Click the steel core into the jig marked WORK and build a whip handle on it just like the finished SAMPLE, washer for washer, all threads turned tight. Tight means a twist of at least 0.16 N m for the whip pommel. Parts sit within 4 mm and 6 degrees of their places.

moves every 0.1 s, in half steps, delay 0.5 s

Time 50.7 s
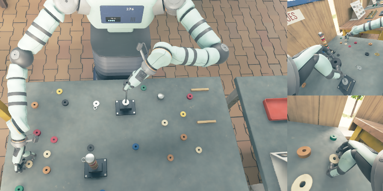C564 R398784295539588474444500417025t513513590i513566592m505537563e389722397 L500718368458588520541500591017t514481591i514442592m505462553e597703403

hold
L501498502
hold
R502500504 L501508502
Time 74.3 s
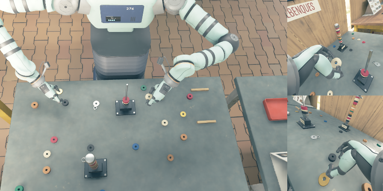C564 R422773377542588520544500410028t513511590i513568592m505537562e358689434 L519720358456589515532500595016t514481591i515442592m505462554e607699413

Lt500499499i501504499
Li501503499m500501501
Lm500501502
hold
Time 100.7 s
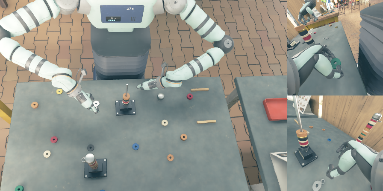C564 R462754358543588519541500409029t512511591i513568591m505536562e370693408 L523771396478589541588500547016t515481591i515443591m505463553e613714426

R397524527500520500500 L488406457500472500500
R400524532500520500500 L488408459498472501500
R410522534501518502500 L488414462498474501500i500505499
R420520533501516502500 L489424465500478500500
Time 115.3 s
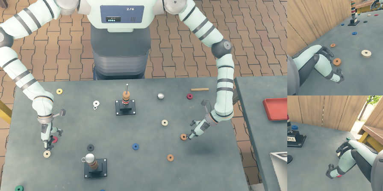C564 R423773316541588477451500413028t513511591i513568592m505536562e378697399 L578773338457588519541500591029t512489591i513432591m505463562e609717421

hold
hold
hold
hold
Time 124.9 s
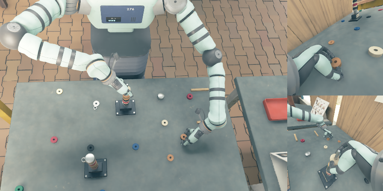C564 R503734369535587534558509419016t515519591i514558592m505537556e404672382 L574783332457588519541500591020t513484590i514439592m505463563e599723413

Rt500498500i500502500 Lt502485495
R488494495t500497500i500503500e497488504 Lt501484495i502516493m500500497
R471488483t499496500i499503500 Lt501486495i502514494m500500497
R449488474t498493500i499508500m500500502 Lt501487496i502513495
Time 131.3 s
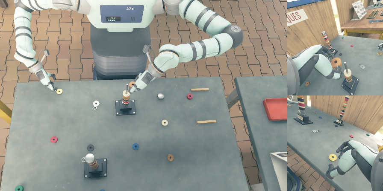C564 R414775393545588513527500404029t513510591i513568592m505536562e372733481 L506717365457588519541500591017t514481591i514442592m505462552e603681408

R518524473t500502500i500498500m500500501 L481498512
R513524480t500503500i500498500m500500499 L481500512
R508522489t500499500i500501500m500500501 L486504512
R504518496 L491504509
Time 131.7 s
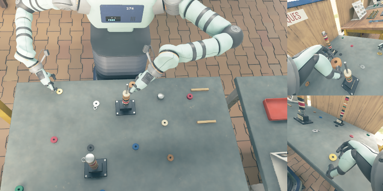C564 R414776392545588513527500404029t513511591i513568592m505536562e372734480 L506717365457588519541500591017t514481591i514442592m505462552e603681407

R503510501 L495504507
L496504504
L499506503
L501506502
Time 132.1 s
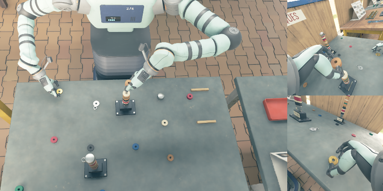C564 R417782387545588513527500404024t513514590i513565591m505537562e374739475 L502717367457588519541500591017t514481591i514442592m505462552e600681405

L502508504
L502508504
L501504502
hold
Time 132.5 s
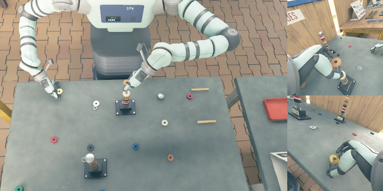C564 R417784387545588513527500404026t513513590i513566591m505536563e375740475 L500719368457588519541500591017t514481591i514442592m505462552e600682404

hold
hold
hold
L503498501
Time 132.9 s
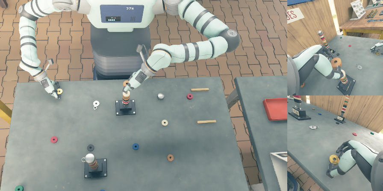C564 R417784387545588513527500404026t513513590i513566591m505536563e375740475 L500721368457588519541500591017t514481591i514442592m505462552e600684404

L504498503
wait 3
R501504502 L501518502
R501510502t500502500i500497500 L501538502
R501506502t501504500i501495500 L501552502
L501560502
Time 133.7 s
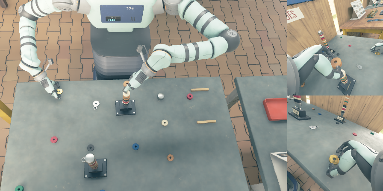C564 R417784387545588513527500404026t513513590i513566591m505536563e375740475 L501721368457588519541500591017t514481591i514442592m505462552e600684405

Ri500495500 L501552502
Ri500496500 L501538502t500496498i501505498
Ri500496501 L501526502t500499499i500502499
Ri500498500m500500499 L501516502t500501500i500499500
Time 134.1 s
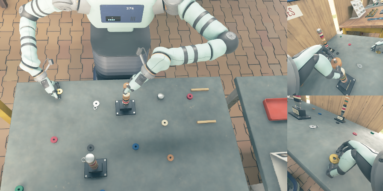C564 R417785387545588513527500404023t514514590i514563591m505536563e375740475 L501730368457588519541500591017t514481591i514442592m505462552e600689404

Rt499509498i501491497m500500498 L501508502t500502500i500499500
Rt500517495i503484493m500500497 L504500500t500503500i500498500
Rt500518495i503484493 L521492492t500503500i500498500
Rt501518494i503484493m500500497 L541486484t499505500i499493500m500500502
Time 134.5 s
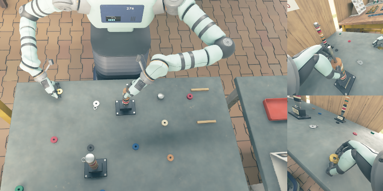C564 R417785387545588513527500404019t515516590i514559591m505536563e375740474 L501739368457588519541500591017t514481591i514441592m505462552e600695404

Rt500517495i502486494 L567492482500496500500t499505500i499493499m500501505
Rt500515495i502487495m500500497 L587502486500490500500
Rt500513496i502488496 L596518495500484500500t499502500m500500505
R503500501t500511496i502490496m500500497 L597532506500480500500t500501500m500500505
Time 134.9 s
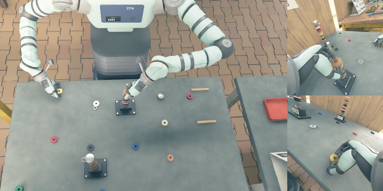C564 R417785387545588513527500404016t515518590i515556590m505537560e375740475 L504739367457588519541500591021t514485591i514439592m505462552e601696406

R503484501t499509497i501491497e500500500 L597538512500478500500
R504462498t499507497i501492497m500500498e490492498 L597540515500476500500m500501503
R510442493t499503498i501496498m500500498 L595540520500476500500
R522432485500496500500t499502499i500497499m500501498 L594542527500476500500m500500501
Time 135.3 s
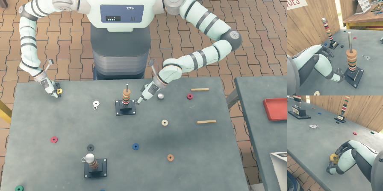C564 R417785387545588513527500404015t515519591i514557591m505537557e375740474 L520740364456588516535500594028t513489591i513433591m505463557e611693417

R539430471500494500500m500501499 L591540535499476498500
R555432457499492498500m500501500 L589542540501476497500
R563436451499490498500t500502498i501495498m500500501e488494408 L585542545502476499500
R565436450500490500500e495494400 L579540552500476500500
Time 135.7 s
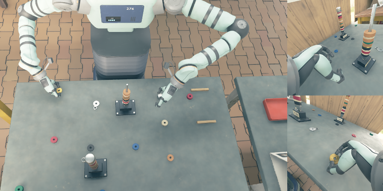C564 R418778386545588513527500404015t514519591i514557592m505537555e373738473 L541750367453588508517500598029t513489591i513432591m505464562e621692433

R566434454500490500500 L579540559500476500500
R566434458499490498500m500500499 L576540563500478500500
R569432463499490498500t500503498 L569538562500480500500
R573432468499490498500i501494498 L562536558502480499500
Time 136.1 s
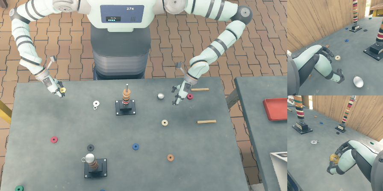C564 R429764378544588516533500406016t514519591i514558592m505538554e368735457 L561759375453588499499500600029t513489591i513432591m505463562e625689449

R576434473497490499500e530484403 L551530548501484497500e499492534
R577434480499490498500e536486406 L536520536499488498500e498494523
R578434486499490498500e540478409 L520508522
R579434492499490498500e546474412
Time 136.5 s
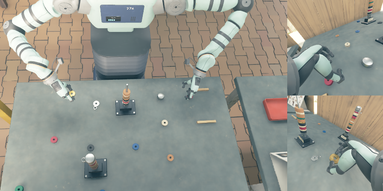C564 R444750368543588519540501408016t514519591i514558592m505537554e369730435 L577768388453588491482500598029t513489591i513432591m505463562e626685463

R581434498499490498500e552472416
R582434499499490498500e557468421
R581438502499490498500e561468425
R581446502499492498500e565472432
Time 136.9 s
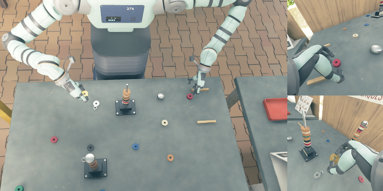C564 R461736363541589522547500412016t515519591i514558592m505537553e376726414 L585773395455588487474501596029t513489591i513432591m505463562e626683468

R576464505500492500500e565482446
R567480505500492500500
R552490505499494498500
R535496507
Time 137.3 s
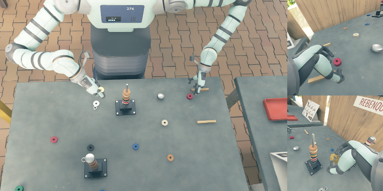C564 R479723363539589525553500415016t515519591i514558592m505537553e388718396 L586773395455588487473500596029t513489591i513432591m505463562e626683468

R516498505t500502499 L499496503
Rt500501499i500496498
R498498501t500500499i500497499m500500501
Rm500500502
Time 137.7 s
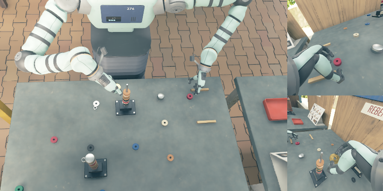C564 R494718363537589527558501419016t515519591i514558592m505537553e401715386 L586773395455588487473500596029t513489591i513432591m505463562e626683468

Ri501496499m500500503
Rt500502499
R495498503i501496498
Rm500500499 L497496504
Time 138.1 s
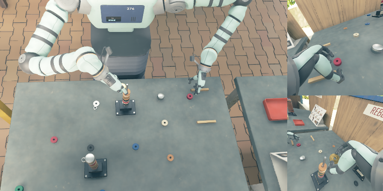C564 R497718364538589527558500419016t515519591i514558592m505537554e403715385 L586773395455588487474500596029t513489591i513432591m505463562e626683468

hold
hold
hold
R504496509 L501508484t500498500i500501500
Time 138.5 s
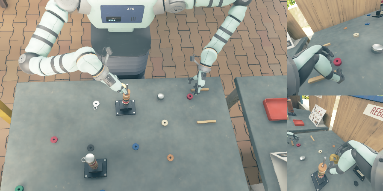C564 R497718364538588527558500419016t515519591i515558592m505537556e402715386 L586773395455588487474500596029t513489591i513432591m505463562e626683468

R512496516 L502520468t500495499i500504499m500500499
R520498517 L501524466t500498500i500501500m501500500
R519500515500498500500 L501524475t500495499i500504499m500500499
R514500515 L500522487t500501500i500499501m500500501
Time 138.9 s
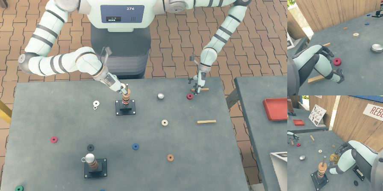C564 R497718364538588527558500419016t515519591i515558591m505537555e402715386 L585773395455588487474500596029t513489591i513432591m505463562e626683468

R509502513 L498520496
R503504510 L496510502
R500504504
R499504503
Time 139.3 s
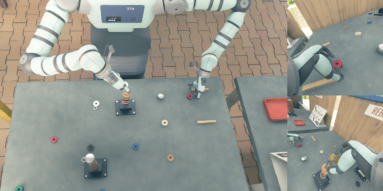C564 R501719367538589527559500419016t515519591i515558591m505537555e405715384 L586780388455588487474500596023t513485590i513435591m505463562e627692465

R498506501
R498508501
R499508503
R499504503
